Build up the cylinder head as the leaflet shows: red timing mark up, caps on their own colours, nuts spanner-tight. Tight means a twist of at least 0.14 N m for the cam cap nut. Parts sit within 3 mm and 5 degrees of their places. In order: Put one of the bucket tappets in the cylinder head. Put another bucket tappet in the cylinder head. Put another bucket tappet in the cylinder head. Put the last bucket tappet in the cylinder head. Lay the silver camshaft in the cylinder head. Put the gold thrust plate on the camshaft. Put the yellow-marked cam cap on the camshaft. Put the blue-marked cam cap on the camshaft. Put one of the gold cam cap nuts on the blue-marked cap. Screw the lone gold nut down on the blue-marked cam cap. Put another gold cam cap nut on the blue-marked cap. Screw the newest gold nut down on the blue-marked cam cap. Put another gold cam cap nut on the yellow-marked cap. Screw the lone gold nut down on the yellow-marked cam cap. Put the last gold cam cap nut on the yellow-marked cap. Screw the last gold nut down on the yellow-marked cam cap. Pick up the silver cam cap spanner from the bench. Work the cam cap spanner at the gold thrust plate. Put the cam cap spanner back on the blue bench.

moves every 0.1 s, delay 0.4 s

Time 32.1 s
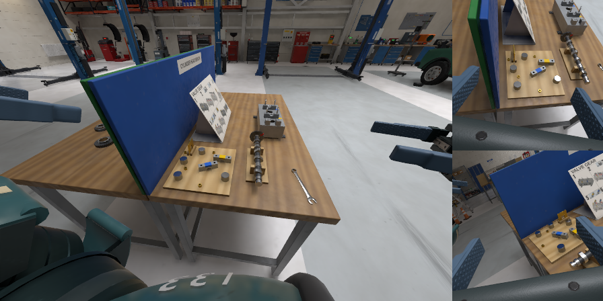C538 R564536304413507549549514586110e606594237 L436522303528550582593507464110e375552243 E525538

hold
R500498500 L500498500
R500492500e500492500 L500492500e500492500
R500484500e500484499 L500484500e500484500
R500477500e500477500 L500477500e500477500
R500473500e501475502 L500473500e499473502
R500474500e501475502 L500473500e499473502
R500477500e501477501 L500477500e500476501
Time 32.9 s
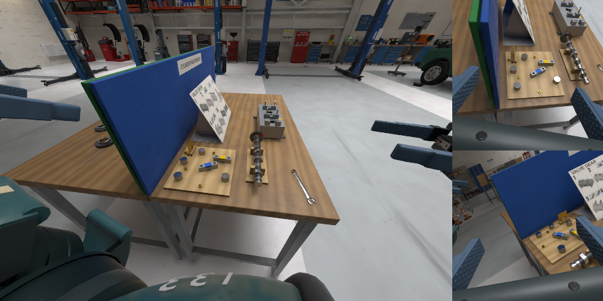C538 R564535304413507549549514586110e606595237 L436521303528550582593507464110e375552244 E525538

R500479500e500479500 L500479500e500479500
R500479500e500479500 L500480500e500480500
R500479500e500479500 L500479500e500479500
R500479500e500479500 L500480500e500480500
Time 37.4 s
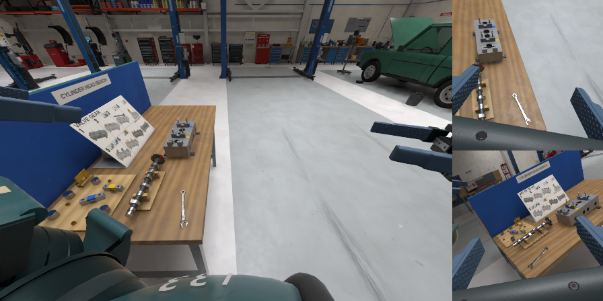C538 R564536304413507549549514586110e603594237 L436522303528550582593508464110e373552243 E525538

B517471493
B516474493
B515476494
B514478495
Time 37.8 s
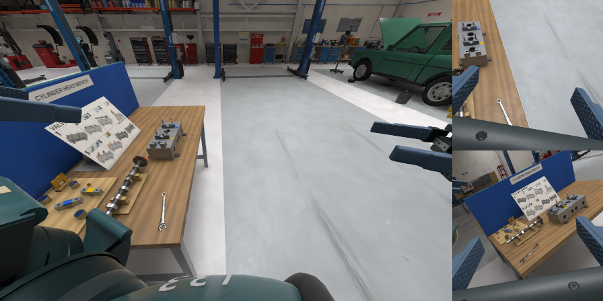C538 R564536304413507549549514586110e603594237 L436522303528550582593508464110e373552243 E525538

B512481495
B510483496
B508486496
B507489497
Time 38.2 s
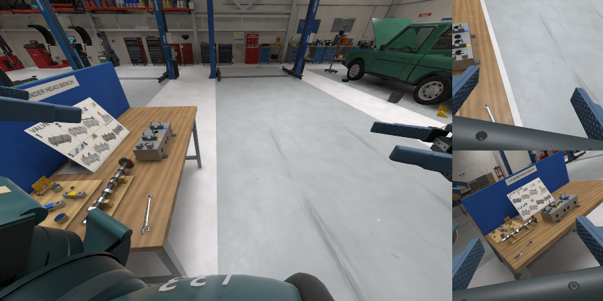C538 R564536304413507549549514586110e604594237 L436522303528550582593507464110e374552243 E525538

B505492498
B503494499
hold
hold
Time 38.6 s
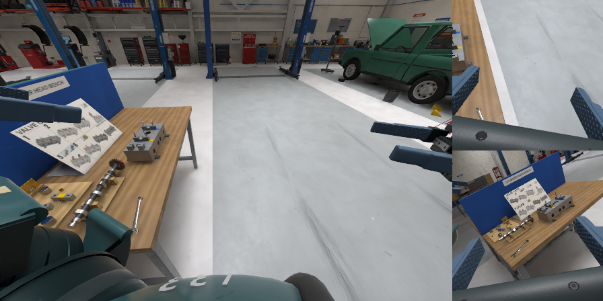C538 R564536304413507549549514586110e605594237 L436522303528550582593508464110e374552243 E525538

hold
hold
hold
hold
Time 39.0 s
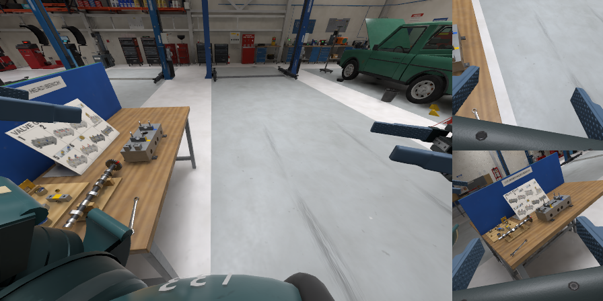C538 R564536304413507549549514586110e605594237 L436522303528550582593508464110e375552244 E525538

B502500503
B507499508
B513498515
B519496523
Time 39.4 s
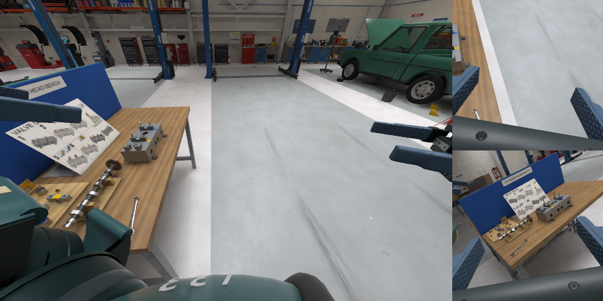C538 R564536304413507549549514586110e605594237 L436522303528550582593507464110e375552244 E525538

B525495530
B530495537
B536495543
B541494550
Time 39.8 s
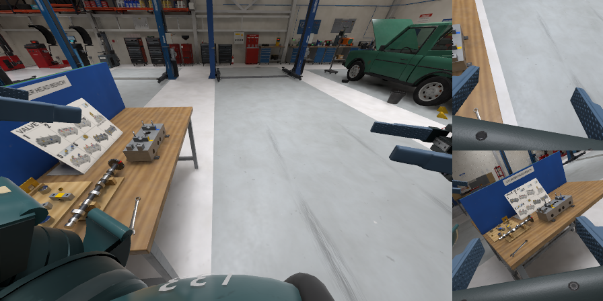C538 R564536304413507549550513586110e605594236 L436522303528550582593507464110e375552244 E525538

B545493555
B550493561
B554493566
B558493571
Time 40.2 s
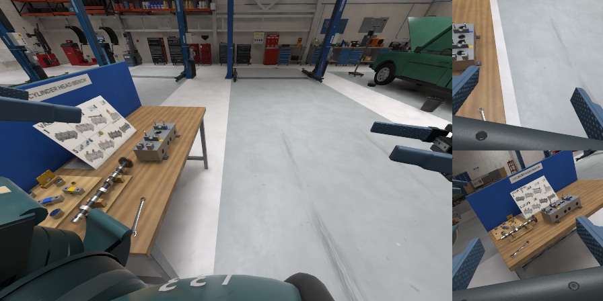C538 R564536304413508549550513586110e605594234 L436522303528549582593507464110e374552244 E525538

B561493574
B565492578
B568492581
B569492584
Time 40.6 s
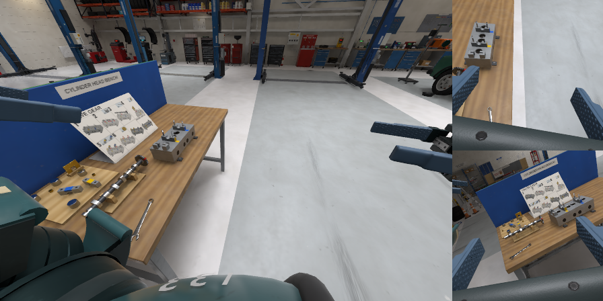C538 R564536304413507549549514586110e604594232 L436522303528550582593507464110e374552244 E525538

B571492586
B571492587
B572492588
B572492588
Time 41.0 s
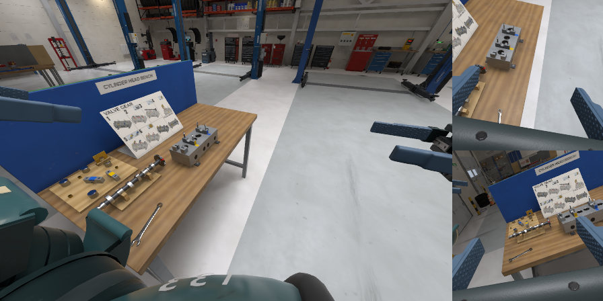C538 R564536304413507549549514586110e603594231 L436522303528550582593508464110e373552244 E525538

B572492587
B571492586
B570492585
B568492582
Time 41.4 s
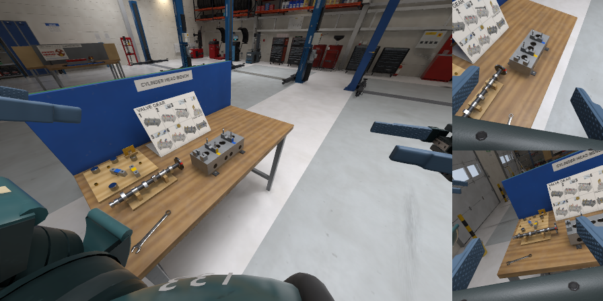C538 R564536304413507549549514586110e603594231 L436522303528550582593508464110e373552244 E525538

B565492578
B562492575
B559493572
B555493567
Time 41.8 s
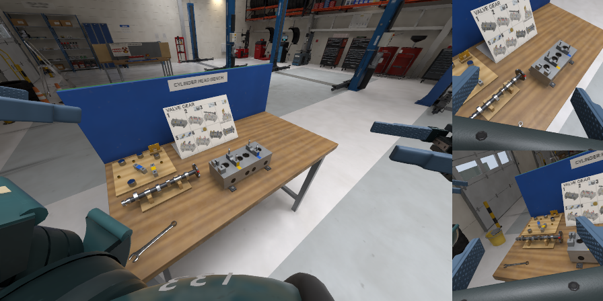C538 R563536304413507549549514586110e603594231 L436522303528550582593508464110e373552244 E525538

B551493562
B546493556
B541494550
B536495545
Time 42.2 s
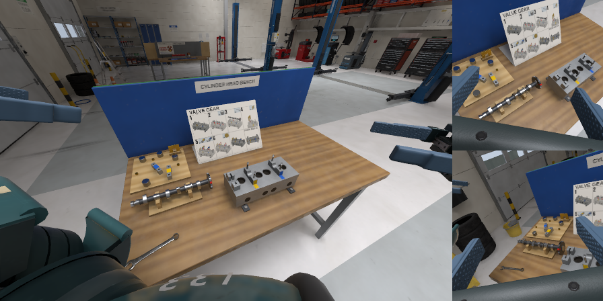C538 R563536304413507549549514586110e604594232 L436522303528550582593508464110e374552244 E525538

B531495539
B526495532
B520496524
B514498517
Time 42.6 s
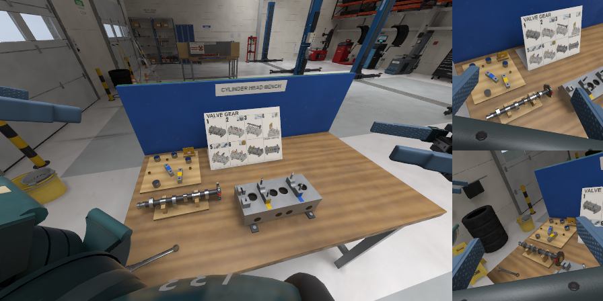C538 R564536304413507549549514586110e604594234 L436522303528550582593508464110e374552244 E525538

B508499510
hold
hold
hold
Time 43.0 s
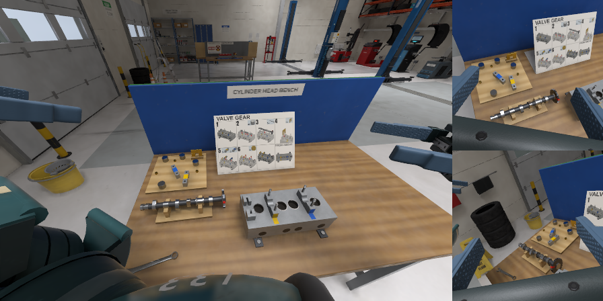C538 R563536304413507549549514586110e605594236 L436522303528550582593508464110e374552243 E525538

hold
hold
hold
hold
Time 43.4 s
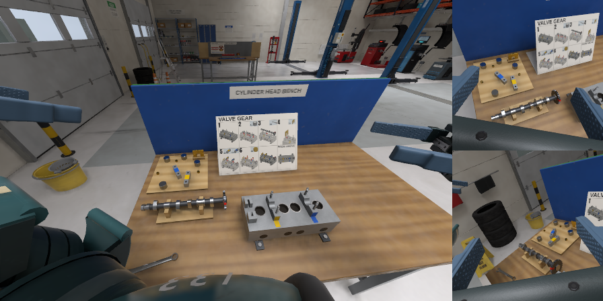C538 R564536304413507549549514586110e605594237 L436522303528550582593507464110e375552244 E525538

E495504
E477517
E453534
E439544
E445539
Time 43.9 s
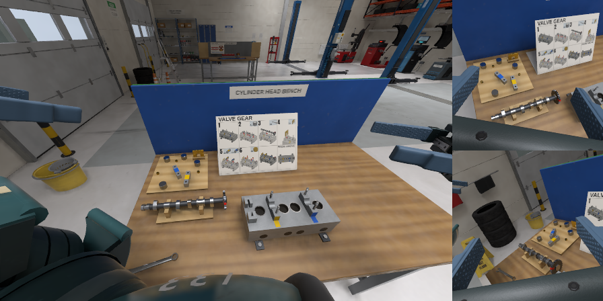C538 R564536304413507549549514586110e605594237 L436522303528550582593507464110e375552243 E525538

hold
hold
hold
hold
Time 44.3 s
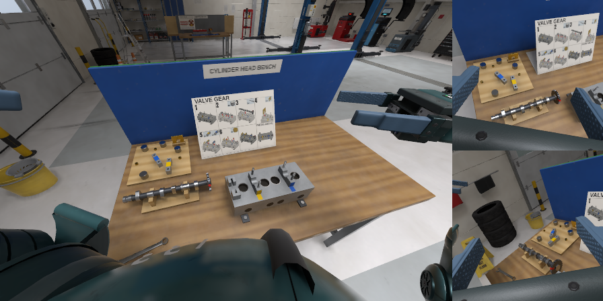C545 R549533315406507533533514593110e602592257 L424519291513550586598507481110e374549222 E515545

hold
hold
hold
hold
L499498502501499499500
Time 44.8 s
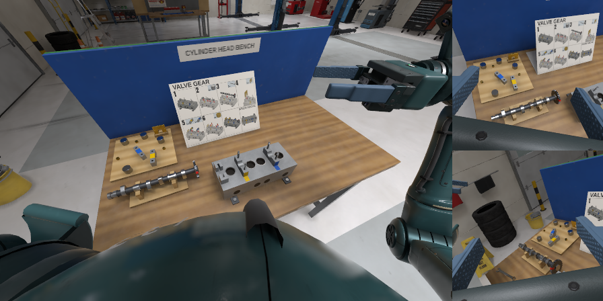C549 R542532320403507524525514596110e600590266 L419518285505550587599507490110e376548212 E510549

L497495505502498497500
L496492509504496496500
L494489513506495494500
L491486516508494493500
L488483519510493491500
L487480521512492490500e501499497
L485477522514491489500e502498495
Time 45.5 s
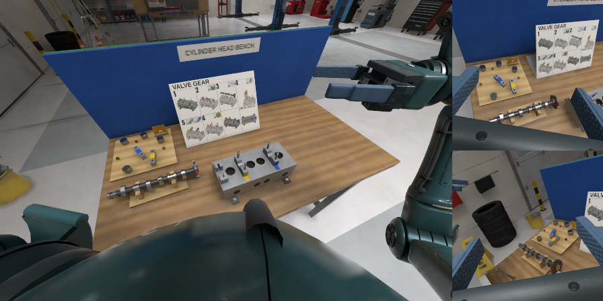C549 R542532320403507524525514596110e600590266 L418516287504547588600504493110e376547212 E510549

L483475523515491489500e501497497
L481473524517492489500e501498497
L480472524518492489500e500498497
L480471522519493490500e500497499
